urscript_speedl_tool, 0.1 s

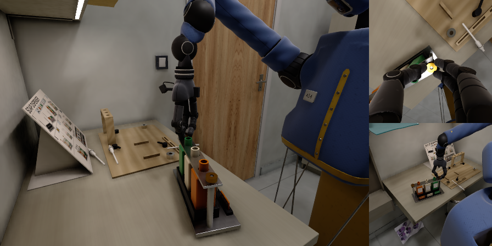R -1 238 623, 0 100 0, 40 0 92, 14, tips 0 -20 177, 15 18 178, -15 17 178. Base. Camera 401, 0 31 95, 100 0 0

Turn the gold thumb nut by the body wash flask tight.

speedl(in_tool([0.003, -0.001, 0.000, 0.00, -0.01, 1.86]), a=5)
rq_move(254)
set_thumb([0.000, 0.000, 0.000])
set_index([0.000, 0.000, 0.000])
set_middle([0.000, 0.000, 0.000])
set_base([0.000, 0.000, 0.00])
